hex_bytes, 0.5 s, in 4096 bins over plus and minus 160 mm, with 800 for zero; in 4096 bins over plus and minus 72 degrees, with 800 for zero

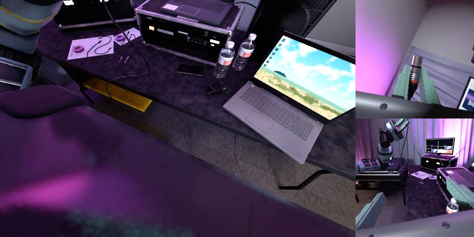R 389 75 230, -88 7 47, 45 -18 88, 110. L -41 -107 414, 68 -49 54, 38 87 31, 18. Head 25 61. Camera 514, 0 88 48, 100 0 0

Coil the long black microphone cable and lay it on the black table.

A6C85C7D98007FD7F70008075D7924809805808FFF800800
